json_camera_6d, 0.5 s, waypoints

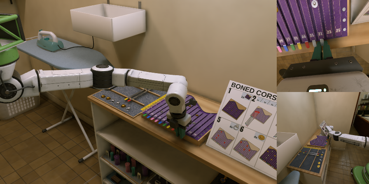R 187 186 1129, 18 77 61, 72 32 -61, 10. Base. Camera 752, -3 -88 -48
{"arm": {"position": [0.187, 0.186, 1.129], "rotation": [0.666, -0.550, 0.504, 0.725, 0.317, -0.611], "gripper": 0.010}, "base": [0.000, 0.000, 0.000]}

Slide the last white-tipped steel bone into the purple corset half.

{"arm": {"position": [0.187, 0.186, 1.129], "rotation": [0.663, -0.552, 0.505, 0.726, 0.310, -0.614], "gripper": 0.025}, "base": [0.001, 0.000, 0.000]}
